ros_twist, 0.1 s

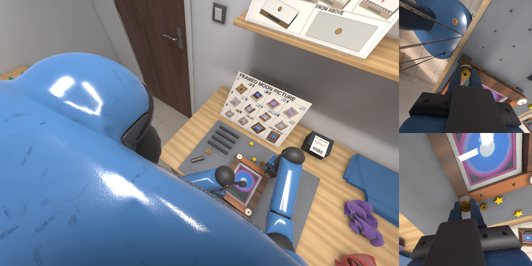R 489 -62 83, 0 0 -100, 7 100 0, 24. L 255 82 72, 0 0 -100, 88 47 0, 23. Base. Camera 79 46 862, 38 35 -86, 68 -74 0

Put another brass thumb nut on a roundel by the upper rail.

right_twist: {linear: {x: -0.008, y: -0.007, z: -0.010}, angular: {x: 0.00, y: 0.00, z: 0.00}}
right_gripper: {position: 0.018}
left_twist: {linear: {x: 0.000, y: 0.000, z: 0.000}, angular: {x: 0.00, y: 0.00, z: 0.00}}
left_gripper: {position: 0.018}
cmd_vel: {linear: {x: 0.000, y: 0.000}, angular: {z: 0.00}}
